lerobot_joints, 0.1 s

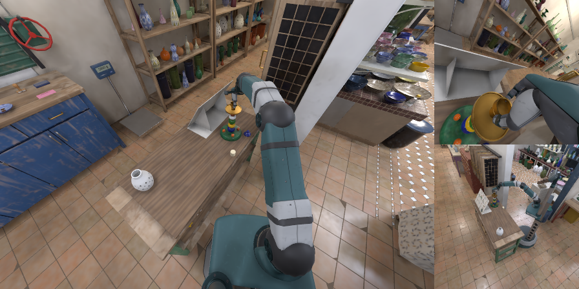R joints -12 50 58 35 0, 789 168 292, 0 0 -100, 98 20 0, 23, tips 16 20 124, 14 73 125, 6 44 70. Torso joints 681. Base. Head 7 52. Camera 15 182 847, 61 7 -79, 12 -99 0
{"j1.pos": -11.8, "j2.pos": 50.2, "j3.pos": 57.7, "j4.pos": 34.9, "j5.pos": 0.0, "grip.pos": 24, "thumb_x.pos": 16.3, "thumb_y.pos": 20.4, "thumb_z.pos": 124.5, "index_x.pos": 14.2, "index_y.pos": 72.5, "index_z.pos": 125.1, "middle_x.pos": 6.2, "middle_y.pos": 44.5, "middle_z.pos": 69.8, "t1.pos": 681.4, "forward.pos": 0.0, "left.pos": 0.0, "turn_left.pos": 0.0, "pan.pos": 6.8, "tilt.pos": 51.7}

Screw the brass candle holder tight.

{"j1.pos": -11.8, "j2.pos": 50.2, "j3.pos": 57.6, "j4.pos": 35.1, "j5.pos": 0.1, "grip.pos": 30, "thumb_x.pos": 17.3, "thumb_y.pos": 15.4, "thumb_z.pos": 124.5, "index_x.pos": 13.2, "index_y.pos": 77.6, "index_z.pos": 126.1, "middle_x.pos": 6.2, "middle_y.pos": 44.5, "middle_z.pos": 69.1, "t1.pos": 681.4, "forward.pos": 0.0, "left.pos": 0.0, "turn_left.pos": 0.0, "pan.pos": 6.8, "tilt.pos": 51.7}
